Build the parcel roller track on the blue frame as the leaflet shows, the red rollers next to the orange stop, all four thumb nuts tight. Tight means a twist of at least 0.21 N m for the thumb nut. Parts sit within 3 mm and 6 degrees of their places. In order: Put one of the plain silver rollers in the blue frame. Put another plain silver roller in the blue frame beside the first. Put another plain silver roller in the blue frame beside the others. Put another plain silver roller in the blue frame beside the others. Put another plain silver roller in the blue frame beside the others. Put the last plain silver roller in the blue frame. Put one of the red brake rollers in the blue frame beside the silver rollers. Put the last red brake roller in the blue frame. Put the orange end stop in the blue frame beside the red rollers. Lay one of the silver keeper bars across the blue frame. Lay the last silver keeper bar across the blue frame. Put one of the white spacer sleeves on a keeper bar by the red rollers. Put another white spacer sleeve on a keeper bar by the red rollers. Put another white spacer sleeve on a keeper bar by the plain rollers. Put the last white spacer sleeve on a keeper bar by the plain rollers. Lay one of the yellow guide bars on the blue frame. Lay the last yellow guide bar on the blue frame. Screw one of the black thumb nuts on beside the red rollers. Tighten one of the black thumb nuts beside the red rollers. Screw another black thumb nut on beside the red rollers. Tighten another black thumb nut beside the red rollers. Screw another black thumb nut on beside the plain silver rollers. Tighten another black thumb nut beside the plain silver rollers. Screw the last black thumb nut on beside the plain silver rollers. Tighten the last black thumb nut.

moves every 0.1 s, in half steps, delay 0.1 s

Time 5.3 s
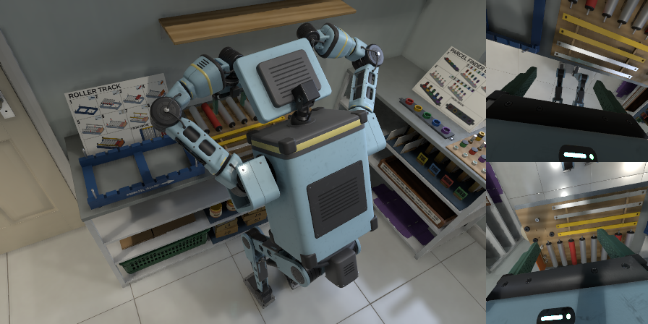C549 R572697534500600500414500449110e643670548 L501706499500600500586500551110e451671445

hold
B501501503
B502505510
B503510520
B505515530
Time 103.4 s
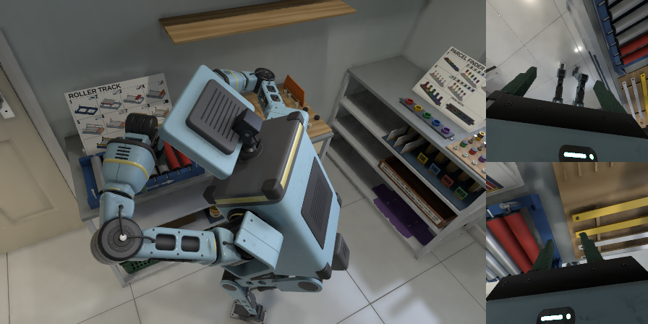C549 R479749521499600499590501544050e547710557 L442706409500600501531499595110e440672335

R583490572
R583490572
R581492571
R583494572
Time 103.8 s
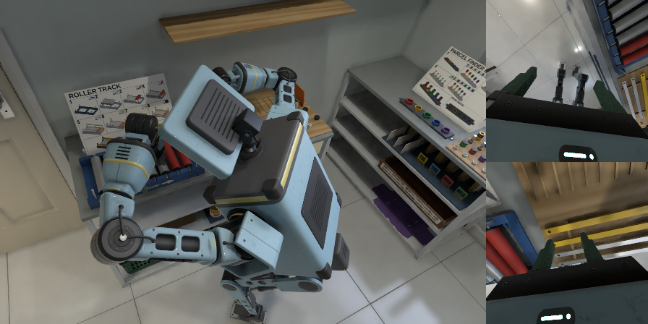C549 R497747536499600499590501544050e571708554 L442706409500600501531499595110e440672335

R583496572e597496470
R583496572e588502465
R583498572
R584498574
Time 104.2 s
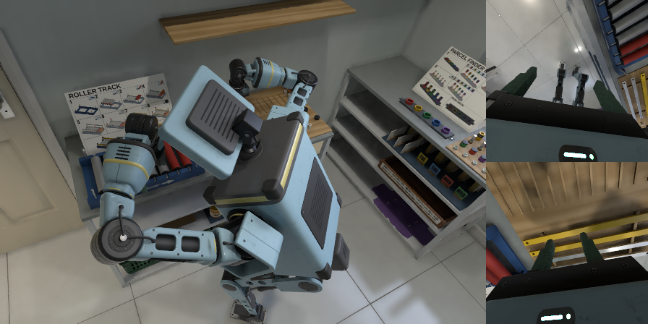C549 R513746550499600499590501544050e591707547 L442706409500600501531499595110e440672335

R583500572
R583500572
R583500572e545502467
R583500572
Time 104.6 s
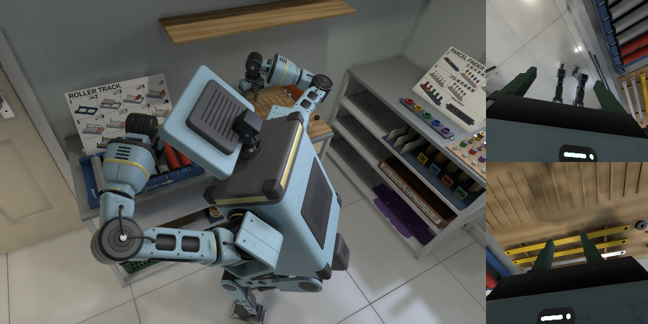C549 R533746568499600499590501544050e603706539 L442706409500600501531499595110e440672335

R581500571e531486473
R583500572e525480477
R585498573
R582500574
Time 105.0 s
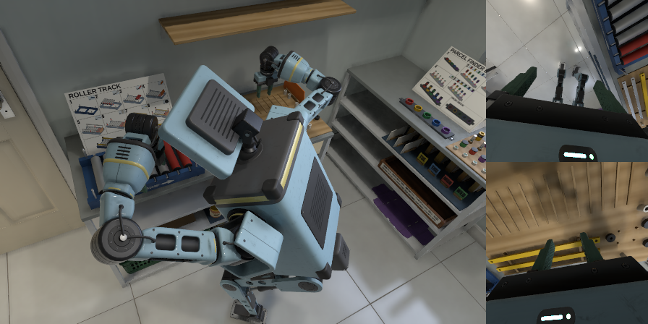C549 R551746583499600499590501544050e609704534 L442706409500600501531499595110e440672335

R580500573
R583500572501498498500e500502500
R583500572e492504507
R581500571e484498514
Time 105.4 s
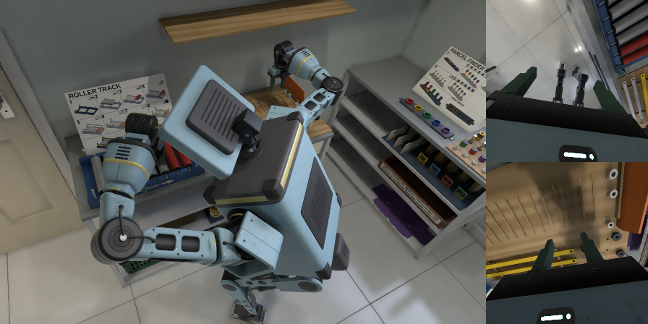C549 R568746599500600499590501544050e609703534 L442706409500600501531499595110e440672335

R580500573e478496518
R578500572503500499500e472498526
R571500564e466500528
R559500553e463500526
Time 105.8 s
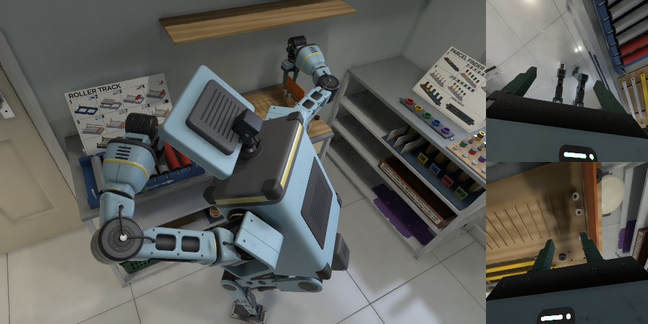C549 R585746613499600500590501544050e603703539 L443706409500600501531499595110e440671335

R541500540
R526498528
R516500517
R507500508
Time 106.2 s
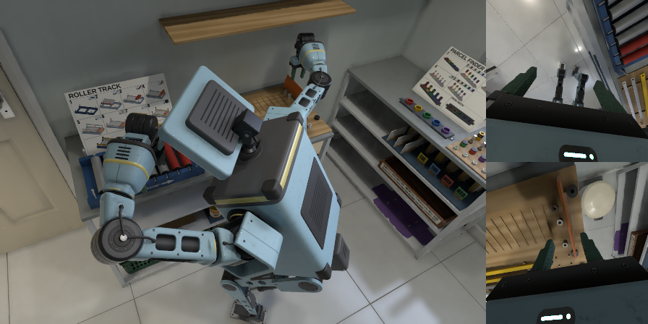C549 R592746620500600500590500545050e596702543 L442706409500600501531499595110e440672335

R502500505
hold
hold
hold
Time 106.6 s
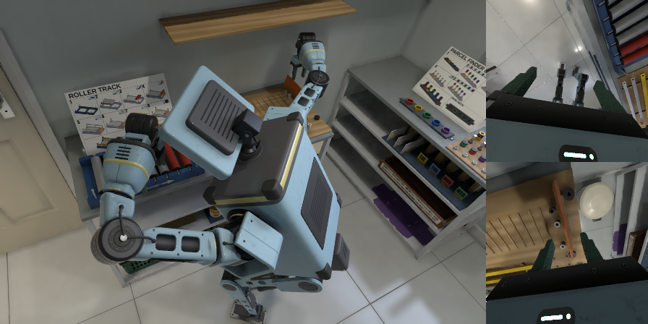C549 R592746620500600500589500545050e595702544 L442706409500600501531500595110e440672335

hold
R496524500500500500482
R492548503
R494562504
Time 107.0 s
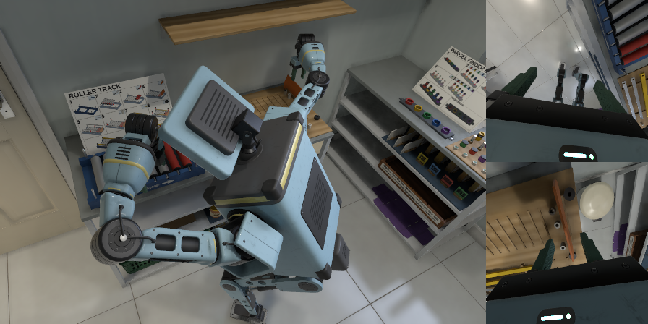C549 R592751620500600500590500545036e596704544 L442706409500600501531499595110e440672335

R497562501
R500544500
R500524500
hold
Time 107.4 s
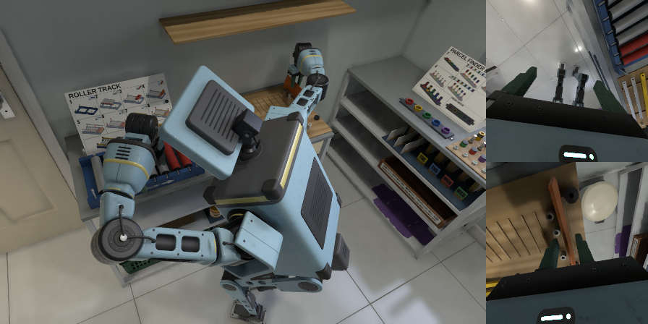C549 R591761621500600500590500545032e597706543 L442706409500600501531499595110e440672335

R500502500
hold
hold
R500500500500500500468
hold
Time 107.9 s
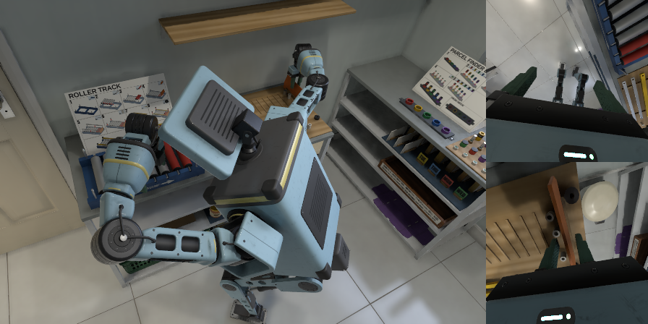C549 R591761621500600500590500545024e597706543 L442706409500600501531499595110e440672335

hold
hold
hold
hold
R500488500
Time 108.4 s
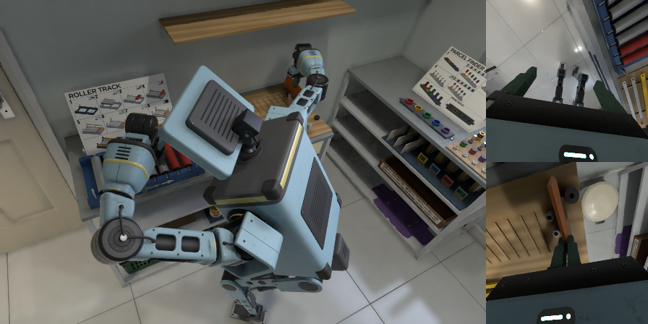C549 R591761621500600500590500545004e597706543 L442706409500600501531500595110e440672335

R500470500
R491454491e508494497
R474446476
R451450458
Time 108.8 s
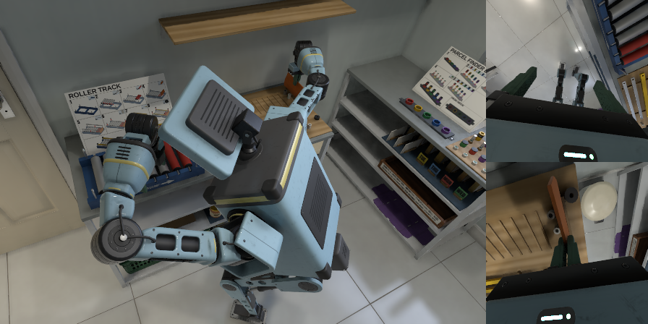C549 R590754619500600500590500545004e599704542 L443706409500600500531500595110e440671335

R438464441
R424472432
R422478428e528500476
R420482427e520504481
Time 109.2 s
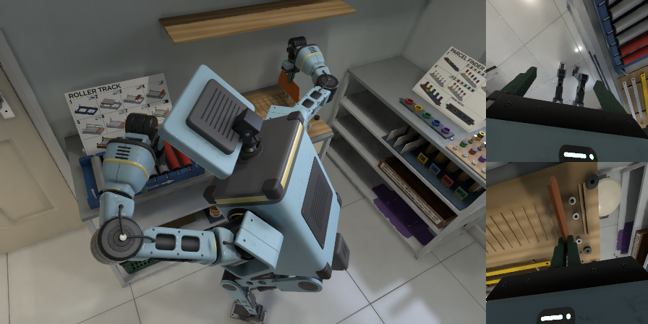C549 R574746605501600501589499545004e607702536 L442706409500600501531500595110e440672335

R421486426
R419488425e511480487
R419490425
R418492426
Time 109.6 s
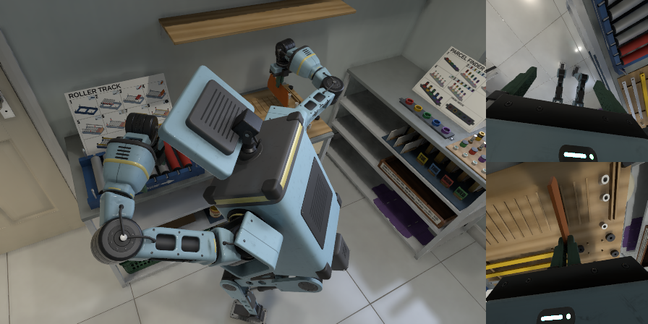C549 R558743589500600501589499545004e609700533 L443706409500600501531500595110e440672335

R418494426
R418496426
R418496426499502502500e479508521
R420496427
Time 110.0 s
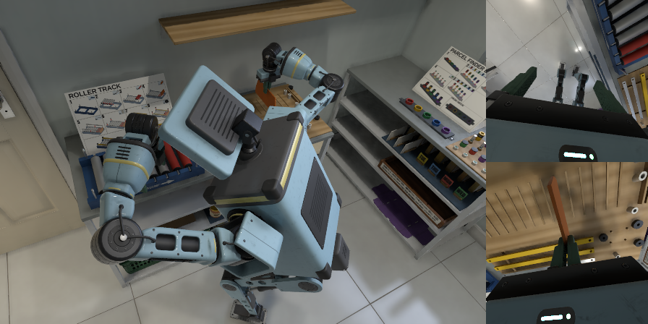C549 R540742573500600501590499544004e607700535 L442706409500600500531500595110e440672335

R420498427
R420500427
R418500426
R419500425e437516543
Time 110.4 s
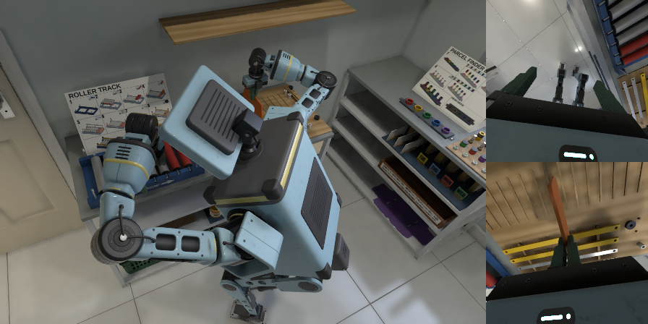C549 R525741559500600501590500544004e598701542 L442706409500600500531500595110e440672335

R420500427e430520544
R420498427e421522544
R422500428
R420500427
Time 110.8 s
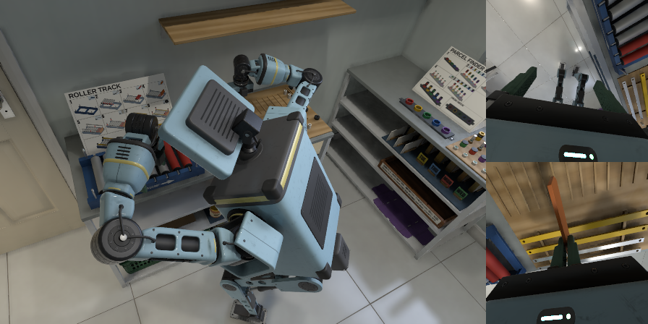C549 R506741542500600501590500544004e581705551 L443706409500600500531500595110e440672335

R420500427
R420500427e388524525
R421500426499500502500e384516514
R421498426e384512506
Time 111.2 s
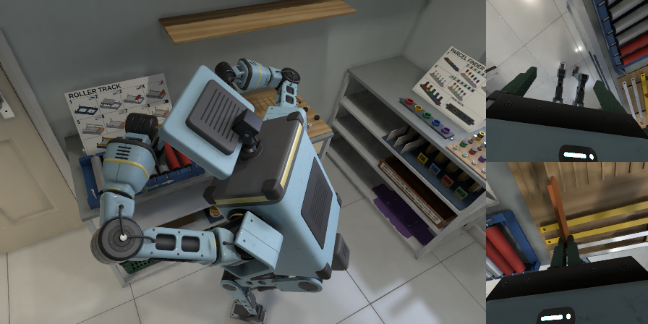C549 R489741526500600500590500544004e556710557 L442706409500600500531500595110e440671335

R420498427
R421498430e387506489
R423500429e395488482
R431498435e414476480
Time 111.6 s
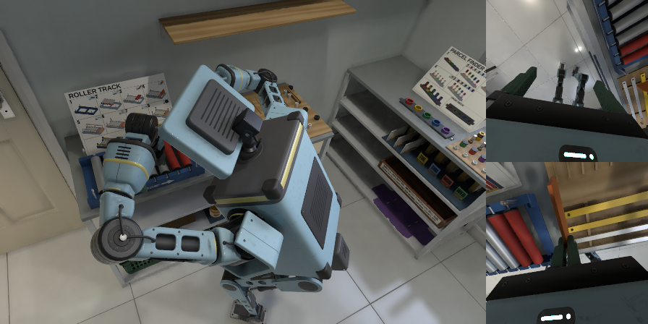C549 R472741510500600500590500544004e531711554 L442706409500600500531500595110e440672335

R445498449e431470477
R460500463e454484484
R472500475e469494490
R483500485
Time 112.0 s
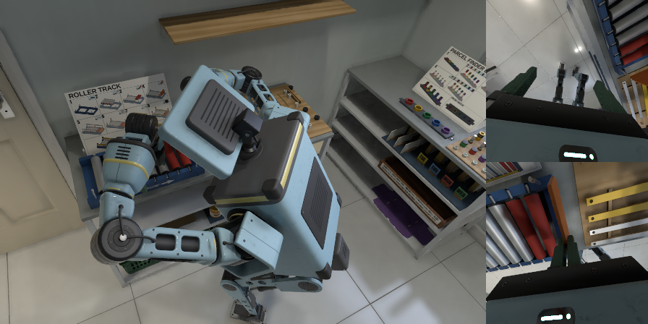C549 R463741501499600500590501544004e520707550 L442706409500600500531500595110e440672335

R492498494
R496498498
hold
hold
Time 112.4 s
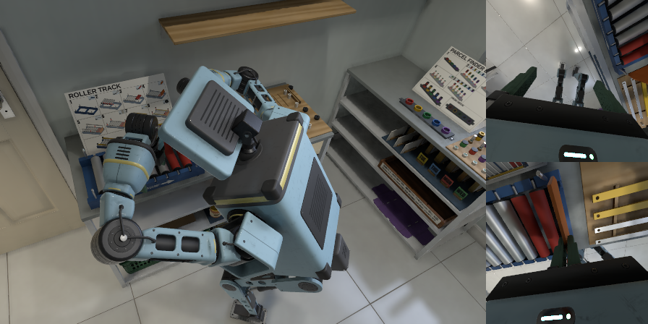C549 R462741500499600500590501544004e518707550 L443706409500600501531499595110e440672335

hold
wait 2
R502516501
R502532501
R502538501
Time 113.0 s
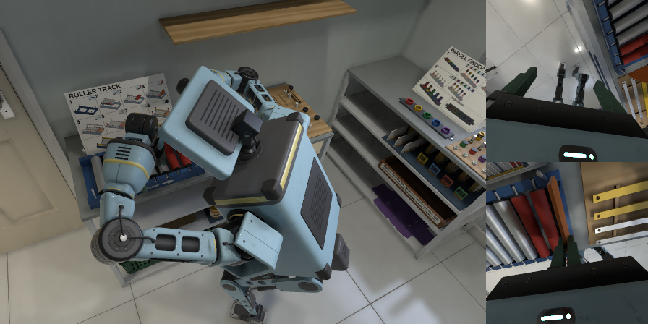C549 R462743500499600500590501544004e519708550 L442706409500600501531499595110e440672335

R501534498
R500524500
R500516500
R500508500
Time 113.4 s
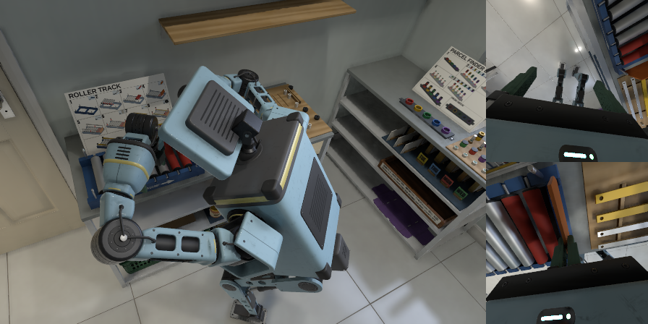C549 R462750500499600500590501544004e519711550 L442706409500600501531499595110e440672335

hold
hold
R500508500
R500520500
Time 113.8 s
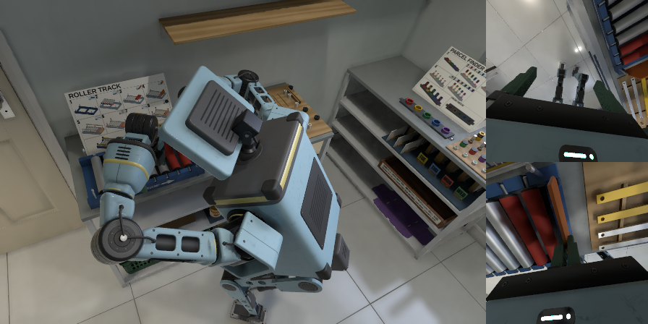C549 R462752500499600500590501544004e520711550 L442706409500600501531499595110e440672335

R500530500
R500530500
R500524500
R500516500
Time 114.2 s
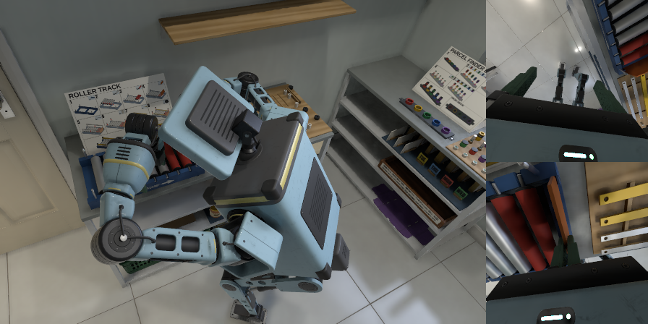C549 R462757500499600500590501544004e520714551 L442706409500600501531499595110e440672335

R500508500
hold
hold
R500500500500500500513
hold
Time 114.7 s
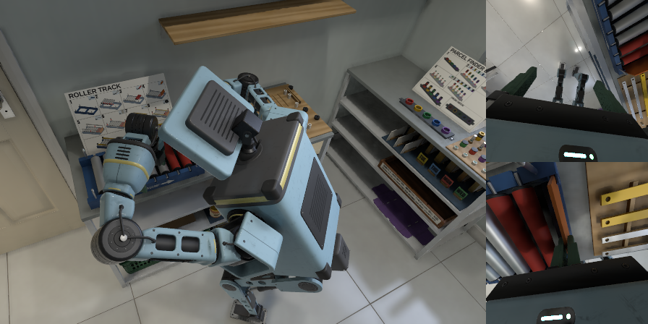C549 R462758500499600500590501544004e520715551 L442706409500600501531499595110e440672335

hold
hold
R500498500
R500482500
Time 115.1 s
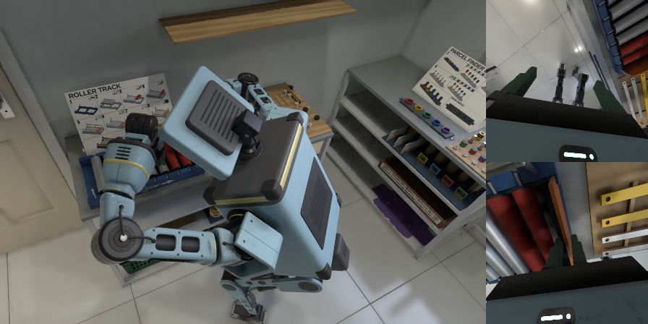C549 R462758500499600500590501544017e520715551 L442706409500600501531499595110e440672335

R502464501500498500500
R513456509500492500500
R531460519500482500500
R553474537500466500500e562480519
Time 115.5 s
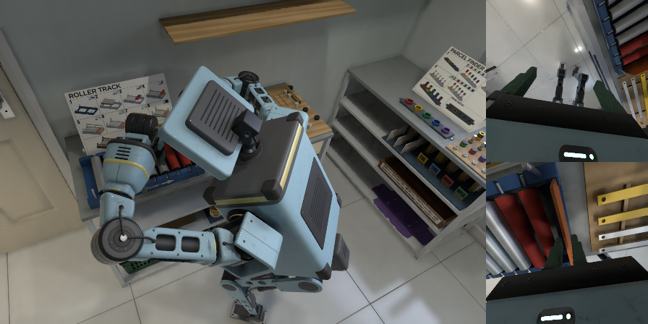C549 R465750502499600500587501550017e523711552 L442706409500600501531499595110e440672335

R572490549500450500500e587488522
R581498553501440498500
R581502553501434498500
R576504553500434500500
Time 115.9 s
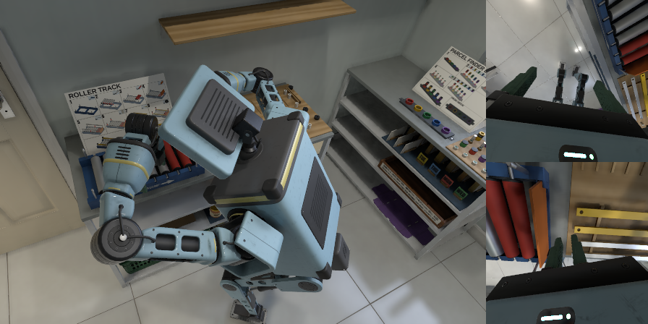C549 R481749513499600500559500581017e544710556 L442706409500600501531500595110e440672335

R576508550500434500500
R575516548501438498500
R567522544501444498500
R551528536500458500500
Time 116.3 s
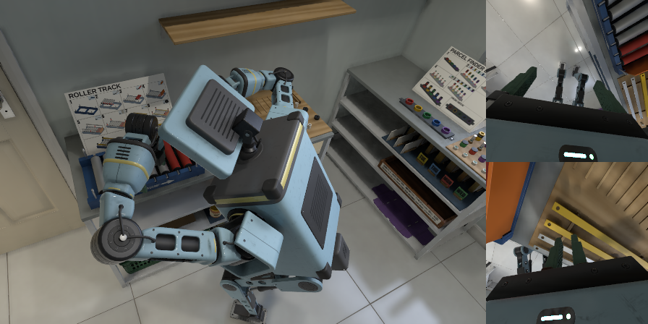C549 R495751523499600500522500598017e567709555 L443706409500600501531499595110e440672335

R537528525500470500500
R522524515501480498500
R510520507501490498500
R503514504500496500500
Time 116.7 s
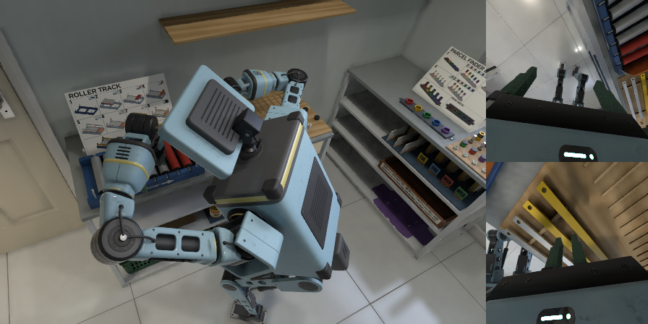C549 R502757528500600500502500600017e575708553 L443706409500600501531499595110e440672335

R502508501500498500500
R500502500
hold
hold
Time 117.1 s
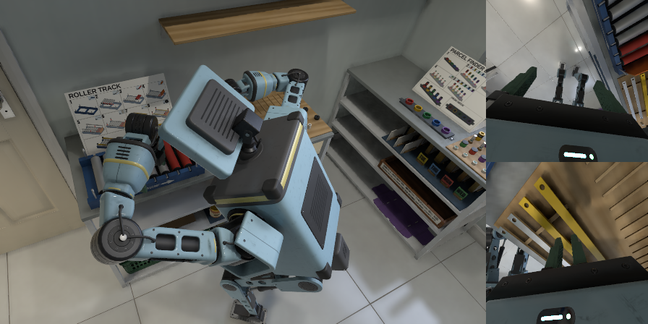C549 R502758528500600500500500600017e575708553 L442706409500600501531500595110e440672335

hold
B500501500
B500505500
B501510500
B501516500
B501521500
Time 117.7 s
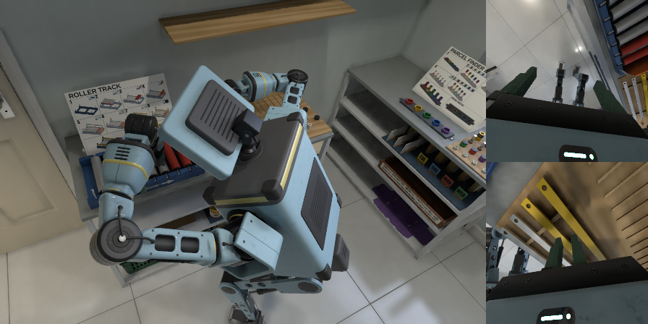C549 R501758525499600500500500600017e574708550 L442706407500600500531500595110e439671331

B501525500
B502529500
B502532500
B502534500
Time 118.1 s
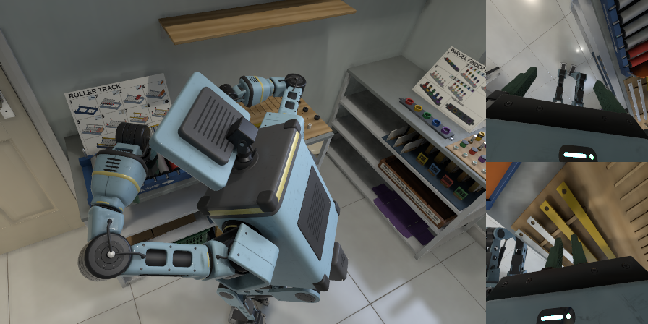C549 R496758513500600500500500600017e569708539 L437706394500600500531500595110e434671320

B502536500
B502537500
B502537500
B502536500
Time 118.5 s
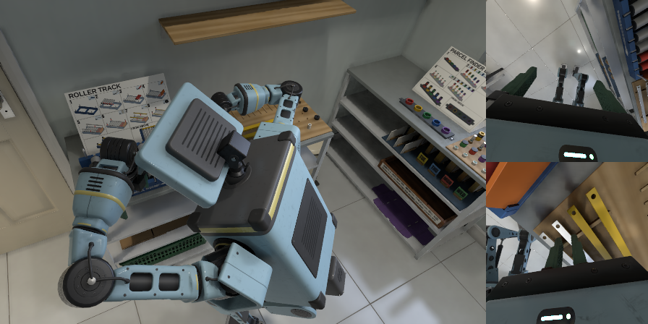C549 R491758500500600500500500600017e563708524 L432706381500600501531500595110e428672305

B502534500
B502532500
B502529499
B501525499
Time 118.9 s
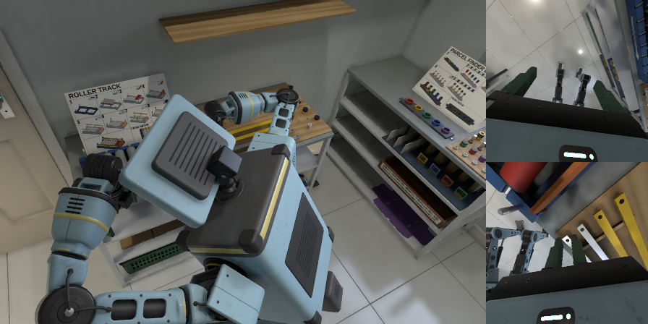C549 R486758487500600501500499600017e558708511 L426706368500600501531499595110e423672292

B501520500
B501516501
B501511500
hold
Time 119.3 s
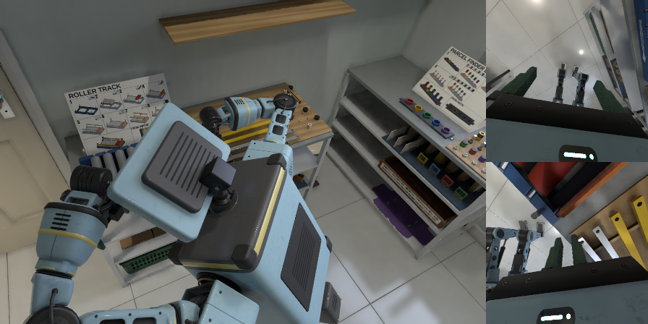C549 R483758479500600501500499600017e556708504 L423706360500600501531499595110e420672286

hold
hold
hold
hold
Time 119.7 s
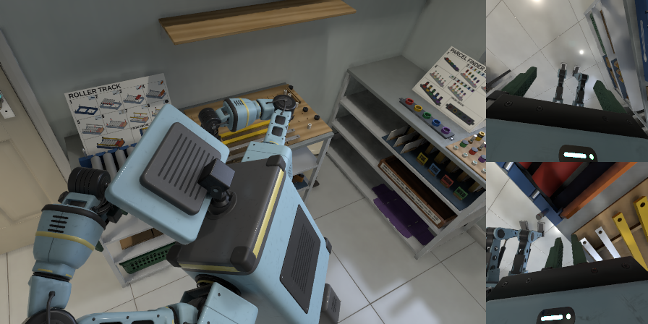C549 R483758479500600500500500600017e556708504 L423706360500600500531500595110e420672286

hold
hold
R514496512500490500517
R527490522500480500500
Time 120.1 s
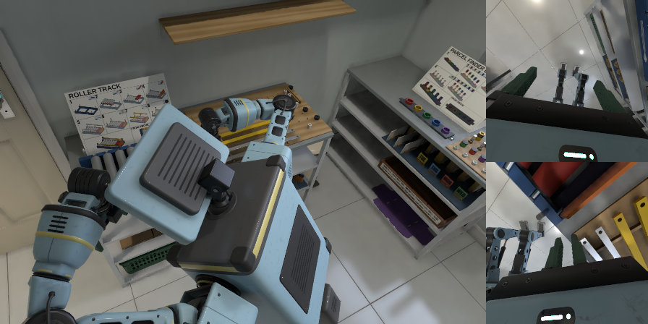C549 R483758479500600500500500600017e557708504 L423706360500600501531500595110e420672286

R533490527500474500500
R535496528500470500500
R538500527500466500500
R538500523500466500500
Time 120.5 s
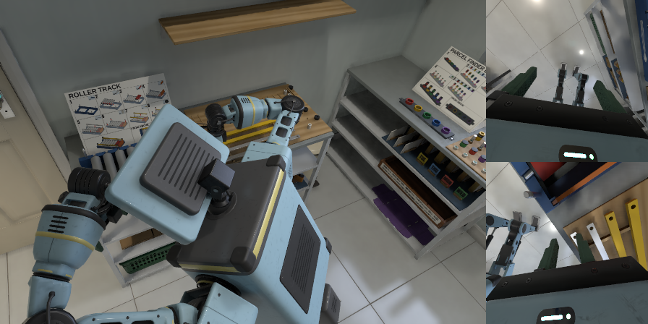C549 R490757485499600500479499598034e568705500 L423706360500600501531499595110e420672286

R537500520500470500500
R535500519500474500500
R528500516500482500500
R519500511500490500500
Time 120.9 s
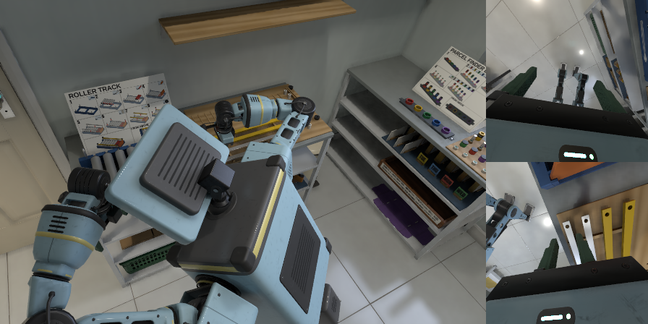C549 R498757490499600500458499591034e576703495 L423706360500600501531499595110e420672286

R510500507500494500500
R505500503
hold
hold
